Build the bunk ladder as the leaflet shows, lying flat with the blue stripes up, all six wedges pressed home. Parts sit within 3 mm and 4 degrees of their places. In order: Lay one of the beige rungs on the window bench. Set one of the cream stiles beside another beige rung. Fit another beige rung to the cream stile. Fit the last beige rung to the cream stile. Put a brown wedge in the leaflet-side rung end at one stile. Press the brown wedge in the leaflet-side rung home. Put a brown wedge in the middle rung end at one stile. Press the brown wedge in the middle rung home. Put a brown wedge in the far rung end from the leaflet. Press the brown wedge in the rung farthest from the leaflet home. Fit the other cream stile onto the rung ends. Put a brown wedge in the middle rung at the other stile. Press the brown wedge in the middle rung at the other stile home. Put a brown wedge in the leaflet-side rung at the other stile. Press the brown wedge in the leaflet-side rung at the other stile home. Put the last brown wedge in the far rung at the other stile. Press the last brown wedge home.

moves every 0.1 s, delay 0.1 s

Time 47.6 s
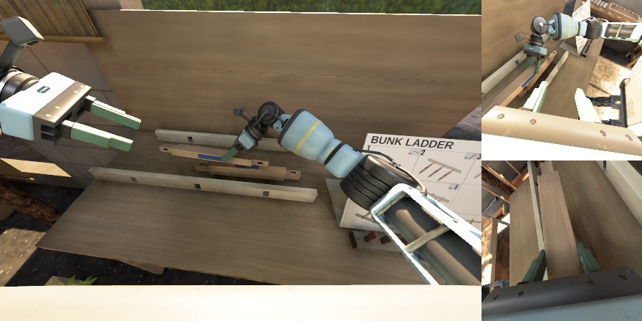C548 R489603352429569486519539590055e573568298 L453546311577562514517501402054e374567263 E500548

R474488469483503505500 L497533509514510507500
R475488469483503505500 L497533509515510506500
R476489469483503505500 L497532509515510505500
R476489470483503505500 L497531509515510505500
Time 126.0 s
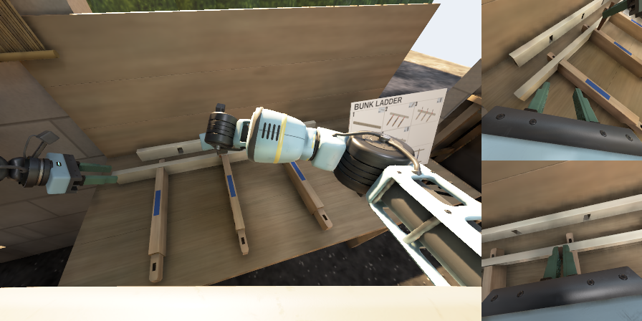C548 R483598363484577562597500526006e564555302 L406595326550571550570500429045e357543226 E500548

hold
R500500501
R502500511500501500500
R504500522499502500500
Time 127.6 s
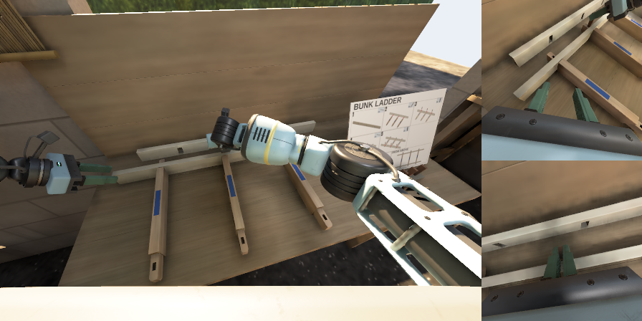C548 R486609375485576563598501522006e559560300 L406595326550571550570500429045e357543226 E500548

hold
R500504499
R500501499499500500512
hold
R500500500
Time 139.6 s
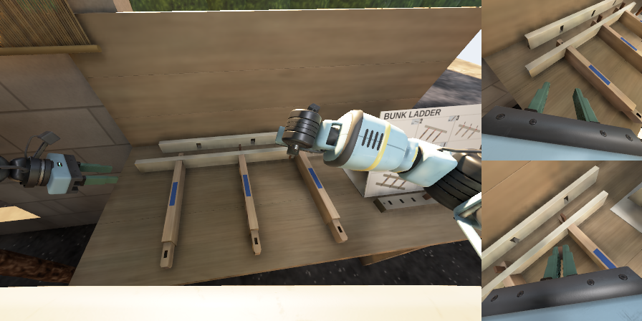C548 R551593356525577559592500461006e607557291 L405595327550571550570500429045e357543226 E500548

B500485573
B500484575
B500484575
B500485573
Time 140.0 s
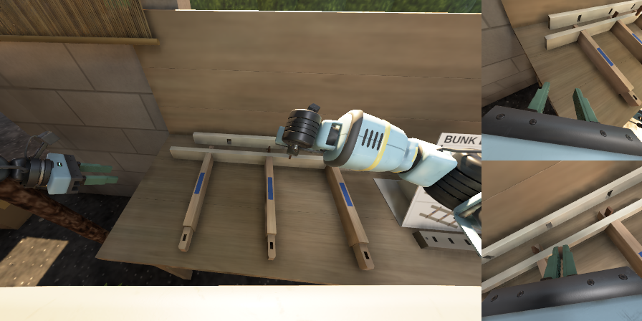C548 R551593356525577559592500461006e608557288 L406595327550571550570500429045e357543231 E500548

B500486568
B500488560
B500490551
B500492540
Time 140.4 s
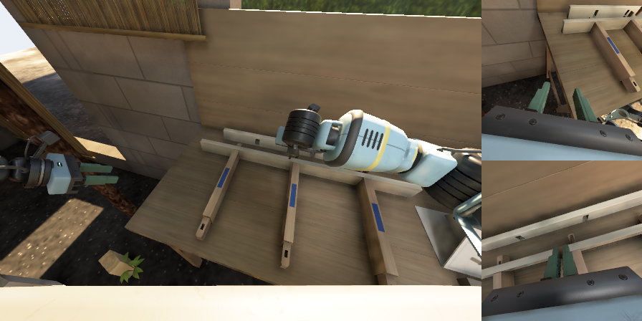C548 R551593356525577559592500461006e608557289 L406595327550571550570500429045e357543229 E500548

B500494529
B500497516
hold
hold
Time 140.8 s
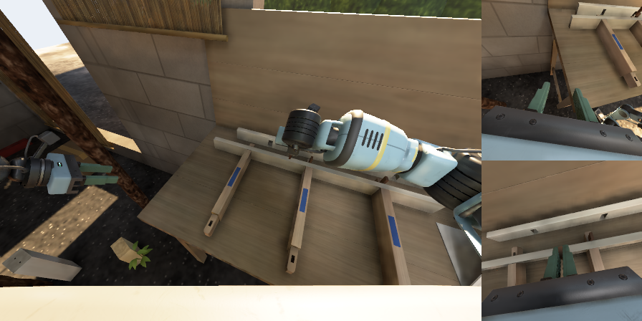C548 R551593356525577559592500461006e607557290 L405595327550571550570500429045e357543226 E500548

hold
hold
R489501504
R476502509
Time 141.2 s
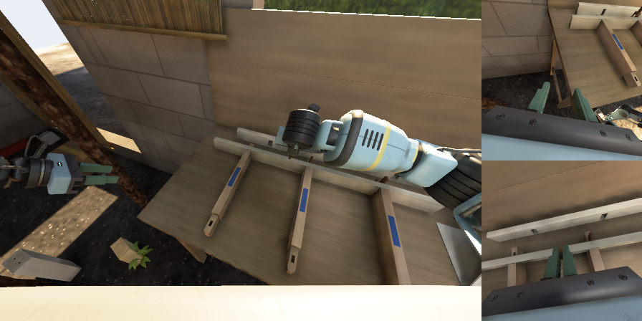C548 R549594357525577559592500461006e605557291 L405595327550571550570500429045e357543226 E500548

R463504515
R454505519
R450505520
R449504519
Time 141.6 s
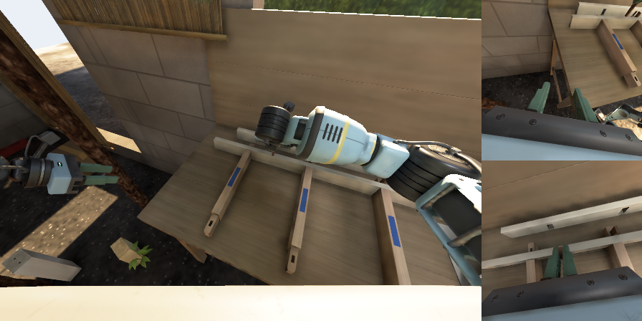C548 R531596364525577558592500461006e586558298 L406595327550571549570500429045e357543226 E500548

R450504519
R452504519501499500500
R462503515
R473502510
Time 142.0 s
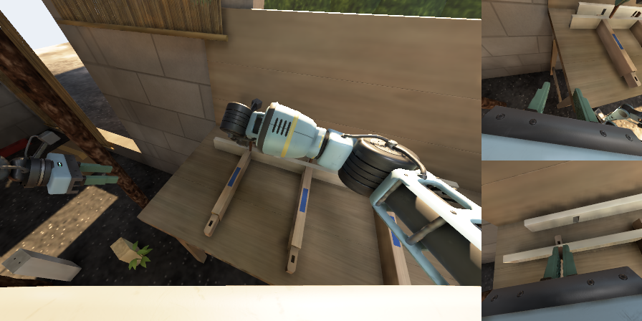C548 R511598372525577558592499461006e564558301 L406595327550571549570500429045e357543226 E500548

R487500506
hold
hold
hold
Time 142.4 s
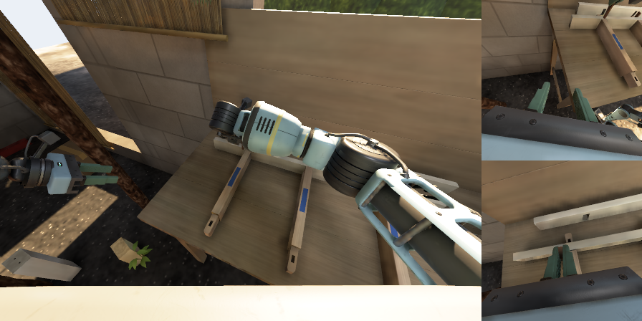C548 R508598374525577559592500462006e560557301 L406595327550571550570500429045e357543226 E500548

R508501508
R516501517500501501500
R521502522
R520505520501501501500
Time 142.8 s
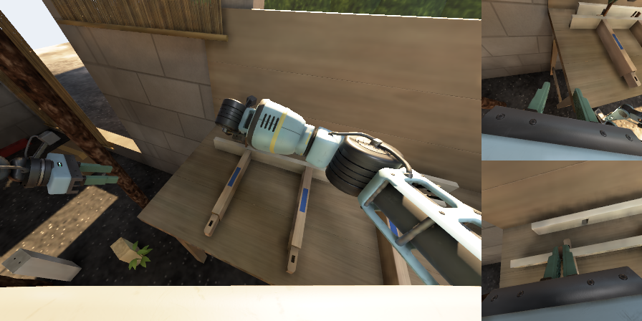C548 R513598378524577559592501461006e561557301 L406595327550571550570500429045e357543226 E500548

R513510513
R505514505
R500514501
R500511500
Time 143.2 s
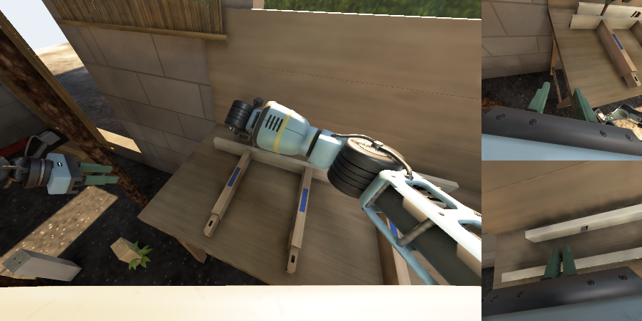C548 R517604383524577559592501460006e563559301 L406595327550571550570500429045e357543226 E500548

R500511499
R500513499
R500518498
R500520498
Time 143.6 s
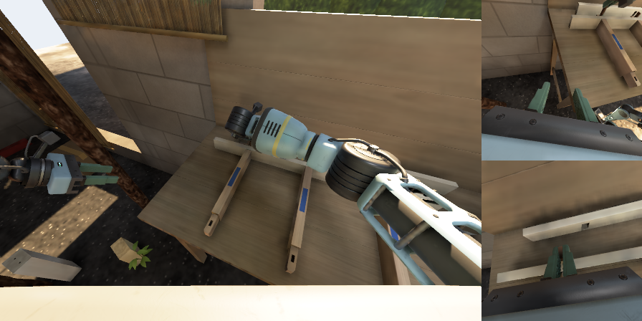C548 R517607383524576560592502460006e562561301 L406595327550571550570500429045e357543227 E500548

R500516499
hold
R500506499
hold
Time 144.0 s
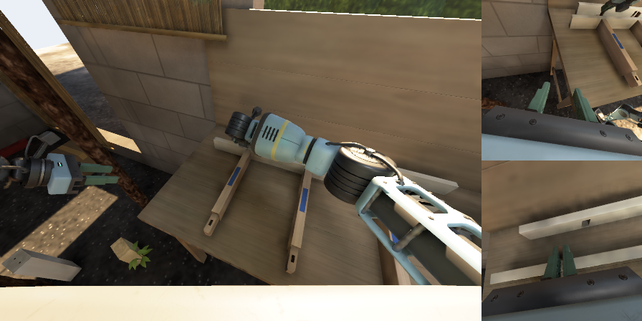C548 R517610383525576560592502460006e562562300 L406595327550571550570500429045e357543227 E500548

R500505499499500500513
R500503500
R500500500
R500489501
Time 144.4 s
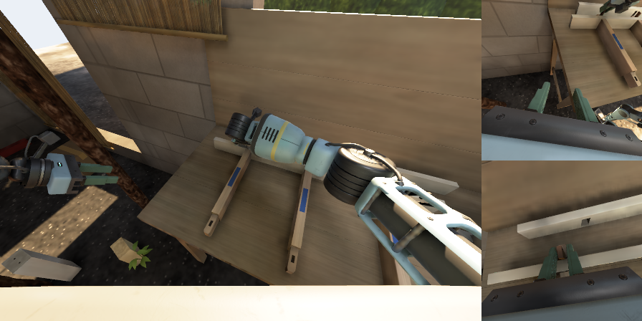C548 R517611382525577559592501460019e562563300 L406595326550571549570500429045e357543226 E500548

R500485500
R501484501
R501485501
R501489501
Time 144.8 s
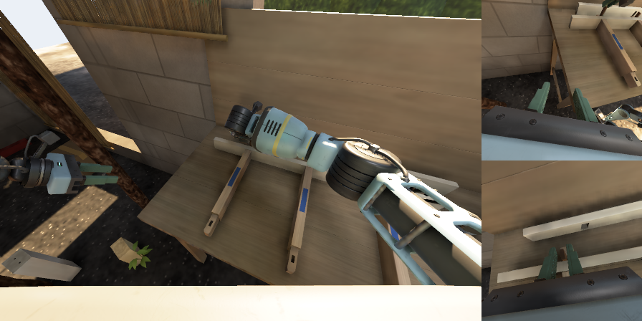C548 R517604383525577559592501460019e562560301 L406595327550571550570500429045e357543226 E500548

R500494500
hold
hold
R500500501500500500481
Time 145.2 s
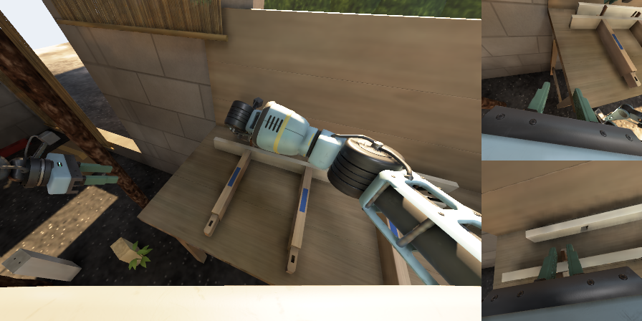C548 R517602383524577559592501460019e563559301 L406595327550571550570500429045e357543226 E500548

hold
R500500500
hold
R500501500
R500504500
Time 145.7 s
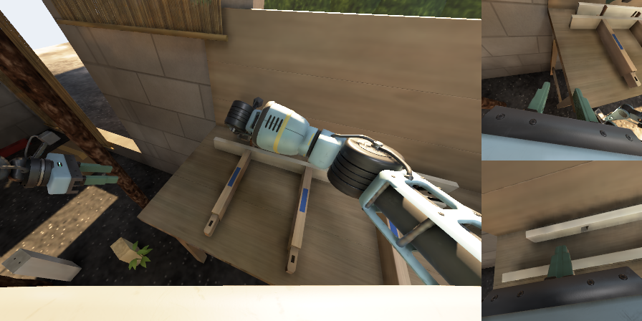C548 R517602383524577559592501460000e563559301 L406595327550571550570500429045e357543226 E500548

R500507499
R499510497
R498512495
R498516495
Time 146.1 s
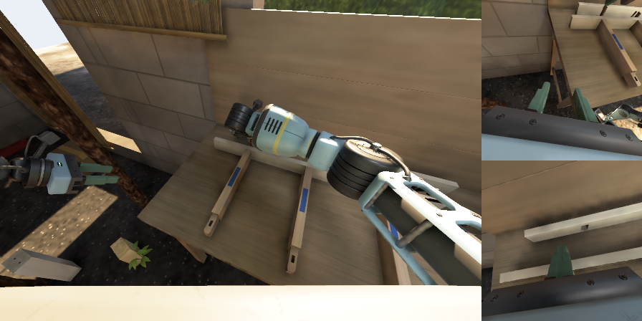C548 R517604383525576560592502460000e563560301 L406595327550571550570500429045e357543226 E500548

R499519497498500500500
R499523497
R499521498
R499519498
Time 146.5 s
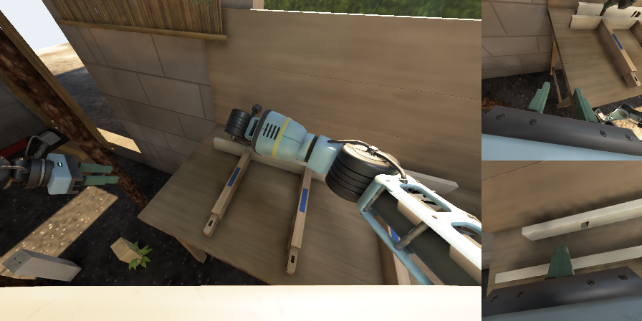C548 R517608382525576560592502460000e562562300 L406595327550571550570500429045e357543227 E500548

R500521498
R500522498
hold
hold
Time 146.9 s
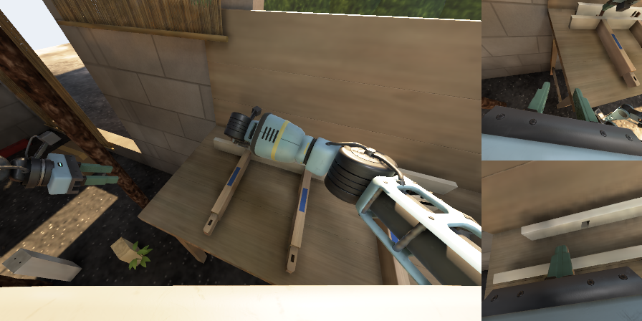C548 R516608383525574562592502460000e562563301 L406595327550571550570500429045e357543227 E500548

R501511498
R503500498
R507491497496497500500
R514483494498493500540
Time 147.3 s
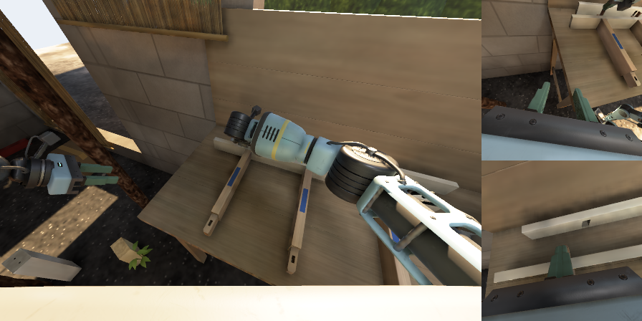C548 R516608382525576560592502461000e563562300 L406595326550571549570500429045e357543226 E500548

R524481492500487500540
R533487491500483500540e559493495
R537494491500481500540e561494489
R537498492500481500540
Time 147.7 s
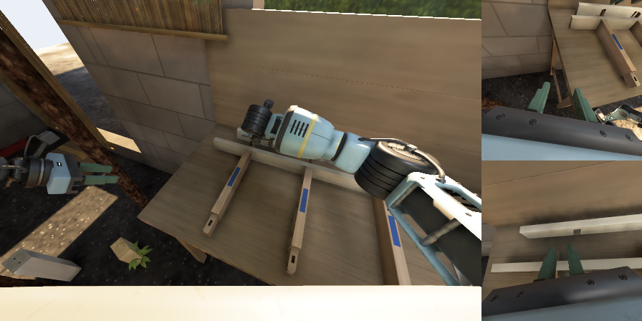C548 R528600378512576564598501481035e588558298 L406595326550571550570500429045e357542226 E500548

R536499492500481500528
R536502491500481500500
R537502492500481501500
R537502492500481501500
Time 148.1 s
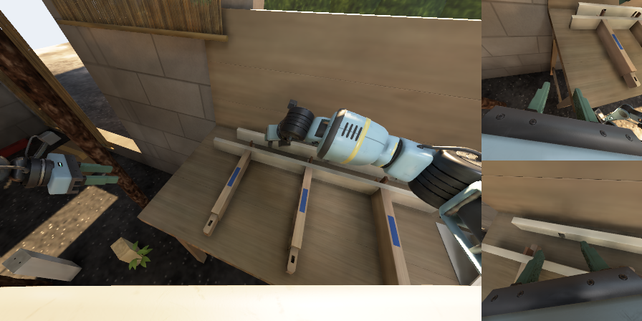C548 R542600375496575565600500506070e605558291 L406595327550571550570500429045e357543226 E500548

R537502492500481500500
R537504492500481500500
R537505492500481500500
R538505492500481500500
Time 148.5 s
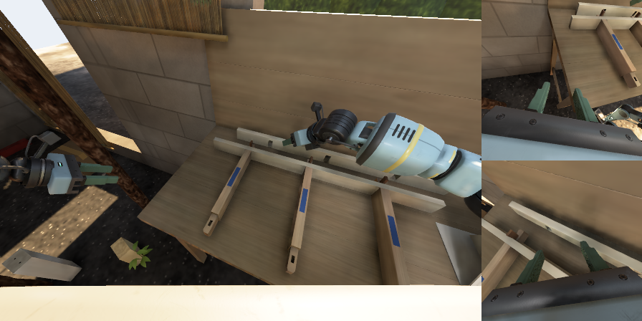C548 R560602371475575561593501537070e625556277 L406595327550571550570500429045e357543226 E500548

R538505492500481500500
R538505492501481501500
R537505492501481501500
R537505492500481500500
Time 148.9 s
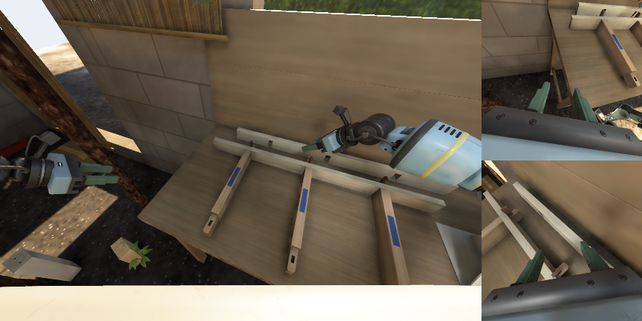C548 R575603368460575553581501559070e631556270 L406595327550571550570500429045e357543226 E500548

R537506491500480500500
R538506491500480501500
R538506491501481501500
R536505491501481500500
